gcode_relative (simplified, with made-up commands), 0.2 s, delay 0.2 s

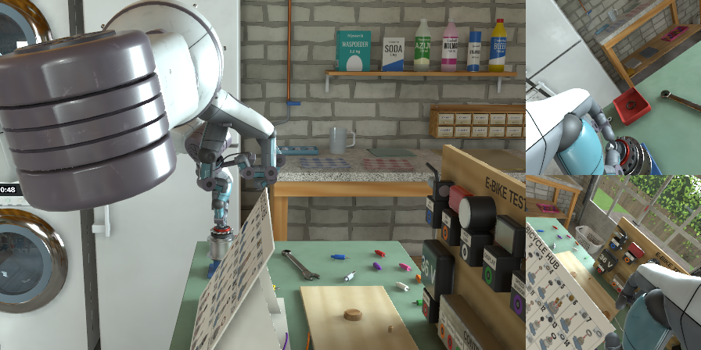R 541 -101 350, 0 0 -100, 98 20 0, 25, tips 24 26 133, 25 90 135, 9 54 93. L 581 468 135, -1 0 -100, -20 -98 0, 8, tips 24 -38 133, 26 -76 136, 9 -55 79. Base. Camera 389 -1052 584, 19 96 -21, 98 -19 1

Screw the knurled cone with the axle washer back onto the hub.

T1 G91 G1 X0.0 Y0.0 Z0.0 A0.0 B0.0 C0.0 S25.3
T2 G91 G1 X0.3 Y0.1 Z0.0 A0.0 B-0.1 C-13.9 S0.0
